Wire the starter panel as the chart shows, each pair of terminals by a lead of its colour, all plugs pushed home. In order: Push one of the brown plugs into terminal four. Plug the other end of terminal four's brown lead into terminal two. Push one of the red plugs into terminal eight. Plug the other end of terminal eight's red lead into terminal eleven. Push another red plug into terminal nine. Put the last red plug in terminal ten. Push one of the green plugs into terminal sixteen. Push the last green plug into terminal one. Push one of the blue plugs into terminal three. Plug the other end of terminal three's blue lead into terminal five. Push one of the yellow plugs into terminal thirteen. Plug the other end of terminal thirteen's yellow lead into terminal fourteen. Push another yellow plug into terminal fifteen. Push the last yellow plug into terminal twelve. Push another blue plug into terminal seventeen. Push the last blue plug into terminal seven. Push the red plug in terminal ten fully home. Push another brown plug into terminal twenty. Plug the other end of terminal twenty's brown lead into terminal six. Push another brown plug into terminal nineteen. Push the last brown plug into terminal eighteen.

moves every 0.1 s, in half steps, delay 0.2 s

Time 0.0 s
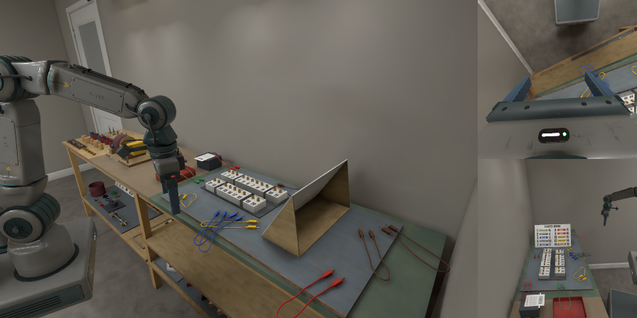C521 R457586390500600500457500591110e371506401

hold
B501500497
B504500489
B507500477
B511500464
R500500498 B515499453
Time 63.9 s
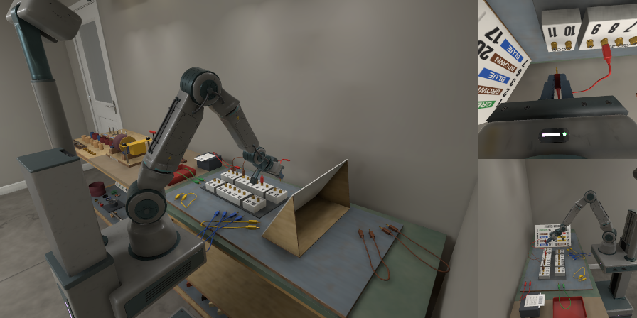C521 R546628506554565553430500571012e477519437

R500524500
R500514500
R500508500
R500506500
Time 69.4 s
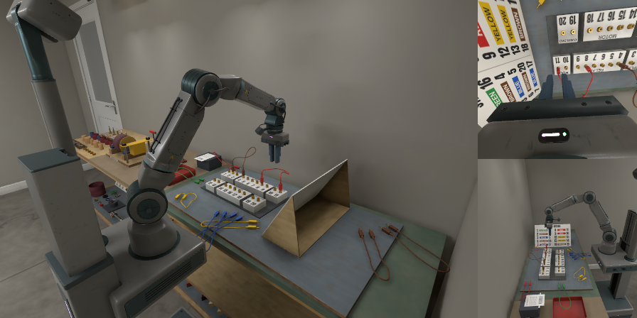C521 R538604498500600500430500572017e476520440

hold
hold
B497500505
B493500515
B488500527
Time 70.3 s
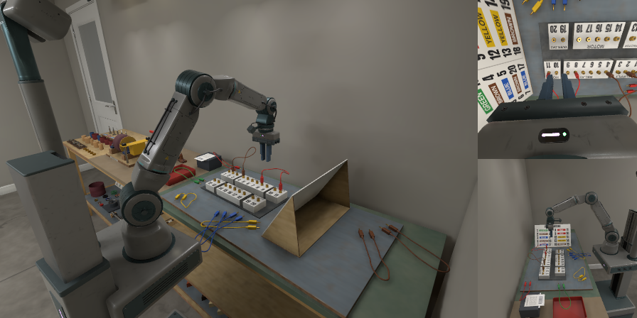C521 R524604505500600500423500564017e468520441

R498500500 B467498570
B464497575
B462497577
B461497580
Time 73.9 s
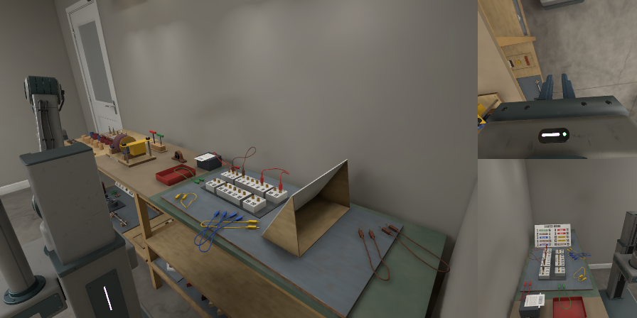C521 R281604536500600500425500433017e335520471

B505501478
R500500502 B506501470
B507501462
R501500502500502500500 B508501456
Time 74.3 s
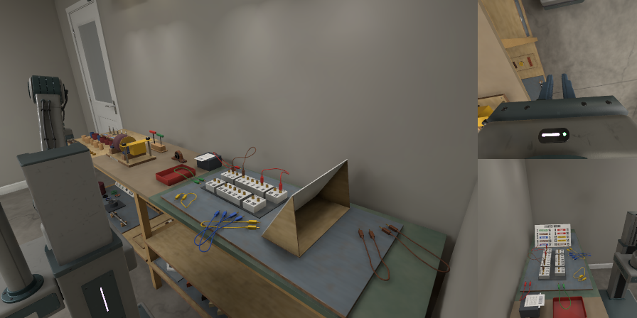C521 R287604542500600500422500438017e338520474

B510501449
B511501443
B513501436
R502500500 B514501429
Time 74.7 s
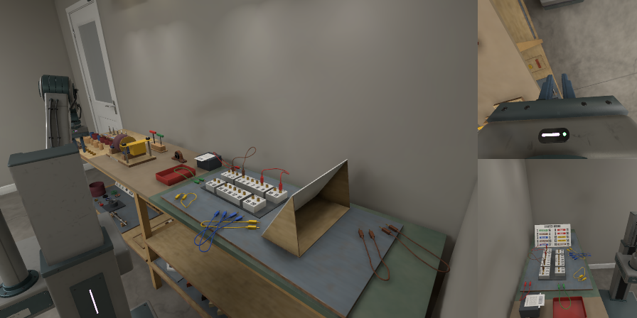C521 R303604555500600500414500449017e344520480

B514500423
B515500418
B516500415
R500500500 B517500412
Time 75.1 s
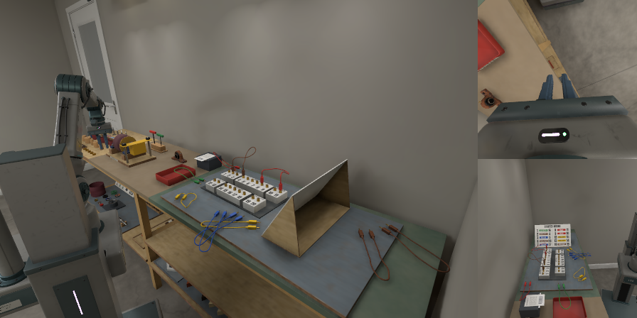C521 R329604569500600500405500467017e354520488

B517500407
B518499405
B518499403
B519499402
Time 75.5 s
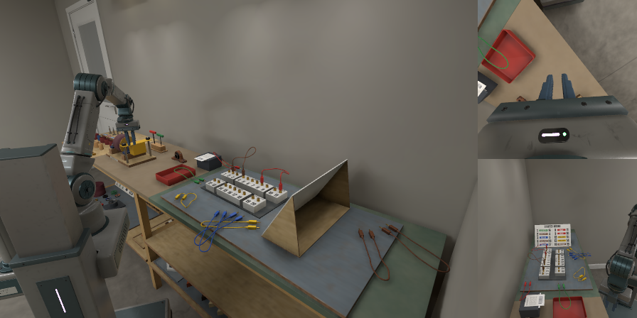C521 R362604579500600500400500491017e368520495

B519499402
B519499403
B518499403
B518499405
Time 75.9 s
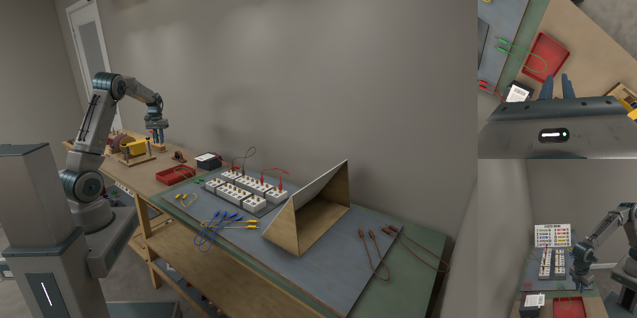C521 R400604581500600500401500516017e384520498

B518499408
B517499411
B516499414
B516499418
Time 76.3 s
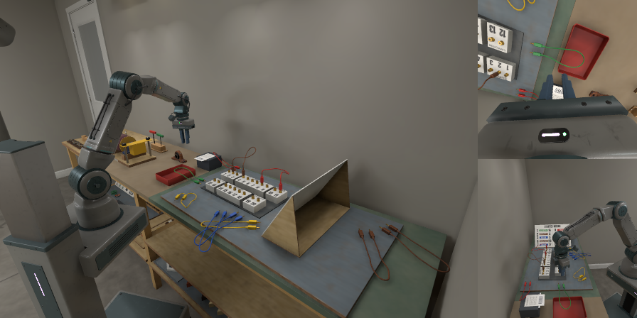C521 R436604573500600500408500540017e400520497

B515499424
B514499429
B513499435
B512499442
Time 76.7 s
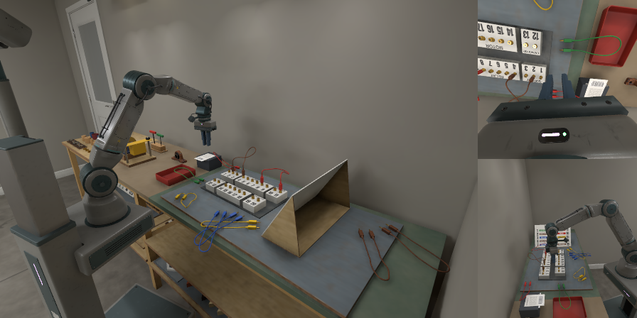C521 R464604560500600500419500558017e413520493

R500500502 B510499448
B509499455
R498500500 B508499463
R498500501 B506500471
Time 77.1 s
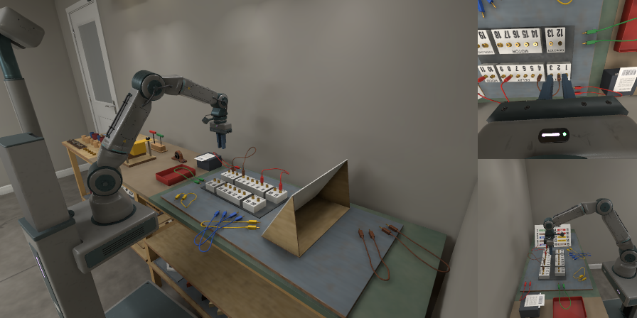C521 R482604547500600500428500570017e421520488

B505500479
B503500486
R500500502
hold
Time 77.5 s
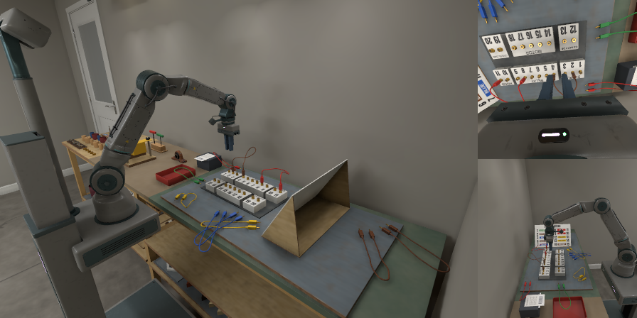C521 R490604540500600500433500574017e425520486

hold
hold
R500500500
hold
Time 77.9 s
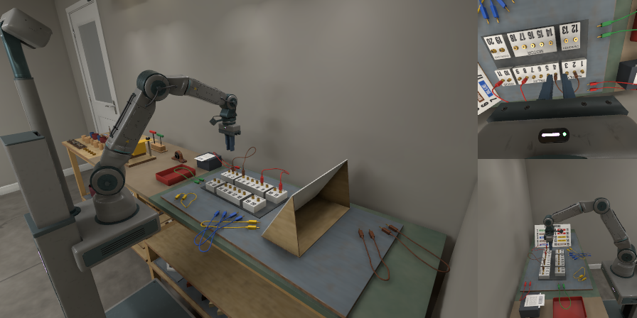C521 R490604540500600500433500575017e425520486

hold
hold
hold
R505502522500490508500
R508506543498480518500
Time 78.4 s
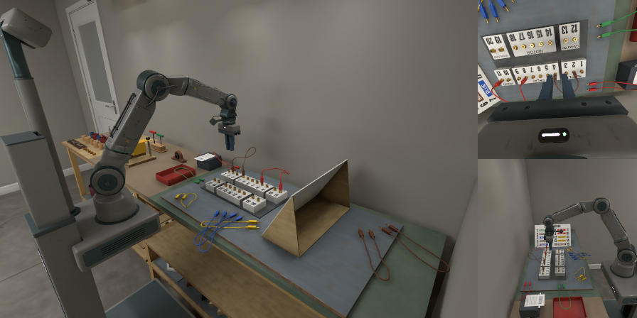C521 R490604541500600500433500575017e425520486

R505514555493474521500
R500518553490470518503
R492520551488468516500
R488522549485468513500
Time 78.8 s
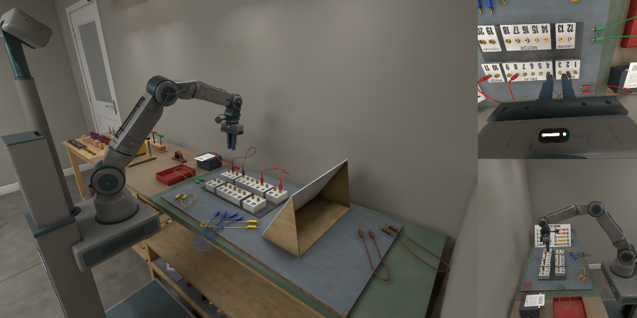C521 R491606549489599496423494564017e435530494

R485524544484466508500
R482524541484466506500
R480524539483466504500
R483526537481466502500
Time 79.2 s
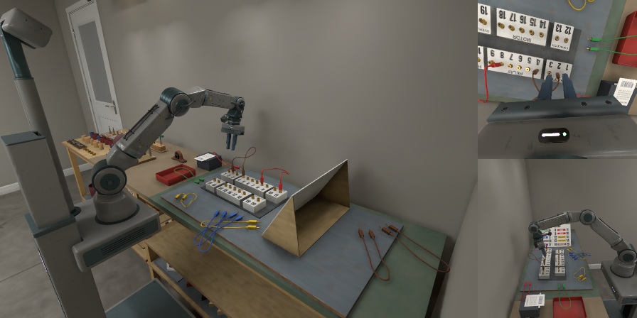C521 R488610559483597481411493544020e440542507

R481526537481466502500
R479526534484468500500
R481526535484466498500
R483526535484466496500
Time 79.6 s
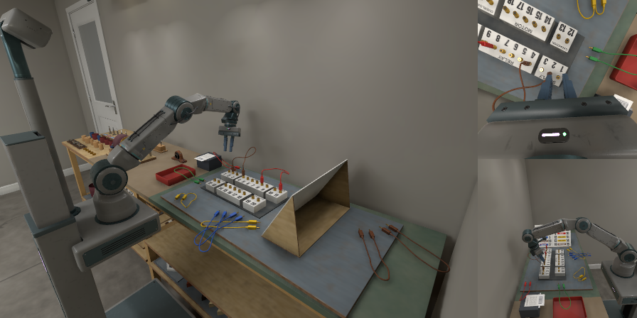C521 R484616567488593465402496521020e438551519

R485530536484466496500
R488530534485464494500
R492530535487464495500
R493530539489464495500
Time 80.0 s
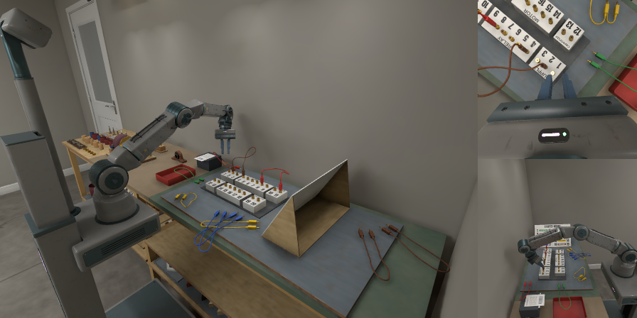C521 R480622574501588453400499497020e433558528

R497532540489464495500
R501532539489464495500
R505536540491464496500
R509538541493462496500
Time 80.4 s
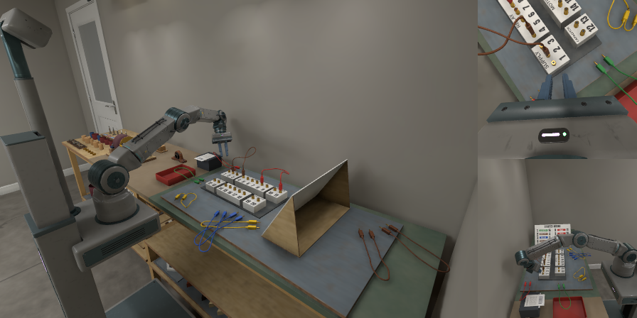C521 R479629582517583448405501470020e429566537

R510538544495462497500
R514538543495462497500
R519538542496464499500
R520536538498468500500
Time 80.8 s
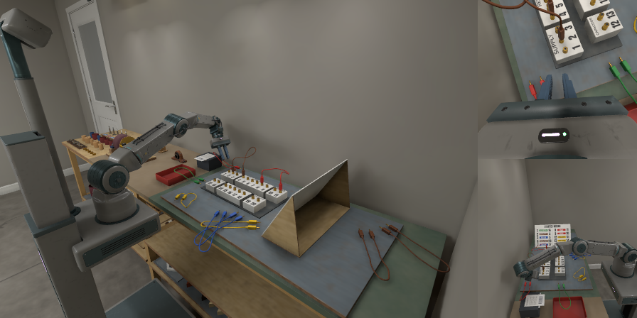C521 R481637591534580450416501445020e425574542

R515530530498476500500
R513522522500482500500
R509514514500488500500
R506508508500492500500
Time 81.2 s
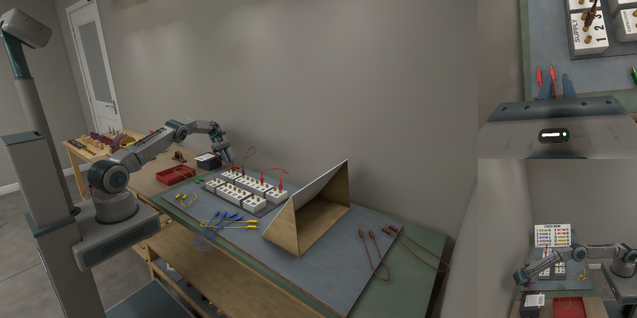C521 R484644599544579457429500429020e423581545

R503504505
R503502503500498500500
R501502502500498500500
hold
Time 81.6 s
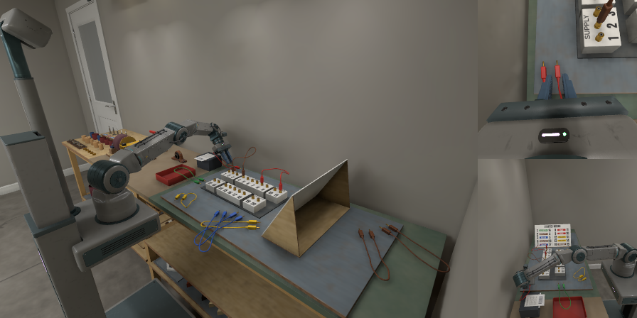C521 R486645600546579459433500426020e423582545

hold
hold
R513518487503500505500
R527538474506500508500
